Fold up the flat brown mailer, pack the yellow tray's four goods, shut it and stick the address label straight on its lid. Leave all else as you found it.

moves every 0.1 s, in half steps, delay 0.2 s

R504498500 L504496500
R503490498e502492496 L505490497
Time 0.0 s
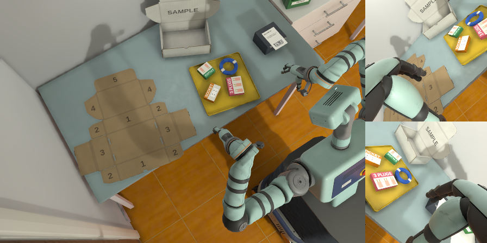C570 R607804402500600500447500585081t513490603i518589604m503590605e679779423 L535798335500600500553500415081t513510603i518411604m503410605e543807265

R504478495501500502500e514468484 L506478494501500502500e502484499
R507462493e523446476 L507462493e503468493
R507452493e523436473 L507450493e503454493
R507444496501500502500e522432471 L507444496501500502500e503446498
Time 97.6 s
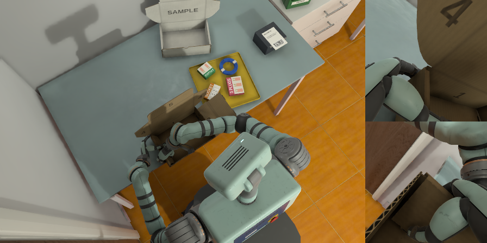C570 R475865335501600499417500445022t514516604i518550605m504551604e562837367 L467853356578521559562466430078t515506603i517420606m503411605e472861248

Lt495499500
Lt494499500i501504501
Lt493499500
hold
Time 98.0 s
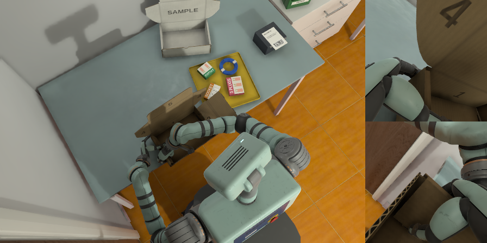C570 R475865335501600499417500445015t514519604i519547605m505547604e562837367 L466853356578521559562466430079t516506603i517420606m503411605e472861248

Lt492498500
Li501503500
Lt492498499
Lt491498499
hold
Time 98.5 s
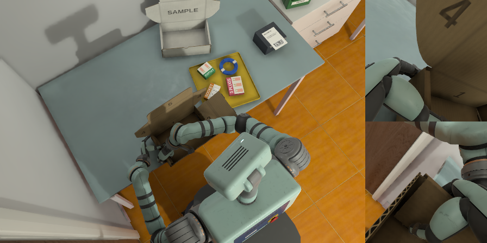C570 R475865335501600499417500445015t514520604i519546605m505547604e562837367 L467853356578522559562466430079t515507603i517420606m503411605e472861248

hold
Li500503501
hold
hold
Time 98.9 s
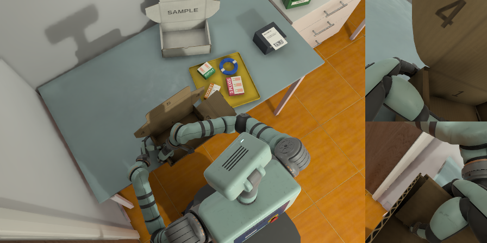C570 R475865335501600499417500445013t514521603i519546604m505547604e562837367 L466853356578522559562466430078t514506603i518420606m503411605e472861248

hold
Li499504501
Lt492499500
hold
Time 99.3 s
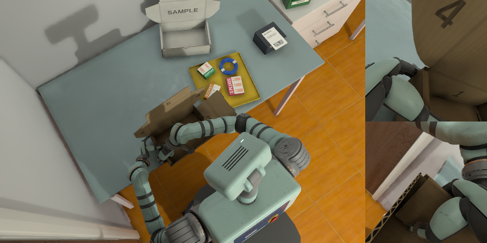C570 R475865335501600499417500445012t514521603i518546604m505547604e562837367 L466853356578522559562466430078t514506603i518420606m503411605e472861248

Li500503500
hold
hold
hold
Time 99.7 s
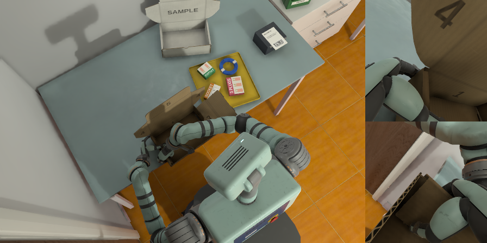C570 R475866335501600499417500445012t514522603i518545604m505547604e562837367 L466853356578522559562466430079t513507603i517420606m503411605e472861248

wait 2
Li500503501
hold
Li500504501
Lt494498499
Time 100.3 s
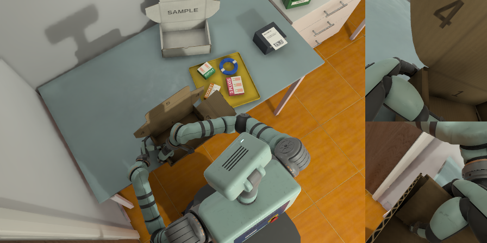C570 R475866335501600499417500445012t514522603i518545604m505547604e562837367 L466853356578522559562465430079t513506603i517419606m503411605e472861248

hold
hold
Lt493499500
Rt503527489i497478490m499486495 Lt493499500
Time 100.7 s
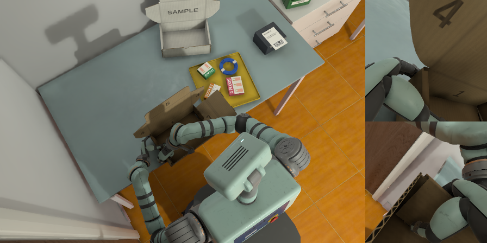C570 R475866335501600499417500445010t514523603i518545604m505546603e562837367 L466853356578522559562466430078t513506603i517420606m503411605e472861248

Rt503526489i497477489
hold
hold
hold
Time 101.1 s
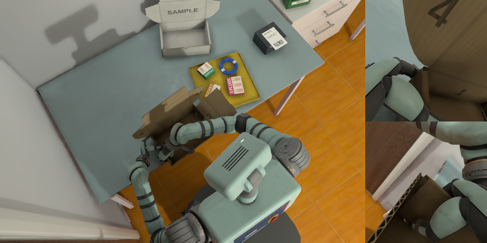C570 R475865335501600499417500445004t514526603i518541605m504542604e562837366 L466853356578521559562466430078t514506603i517420606m503411605e472861248

Li501503500
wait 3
Li500503501
hold
Li500504501
L503506498
L504514500i499504501
L507518500t492499499
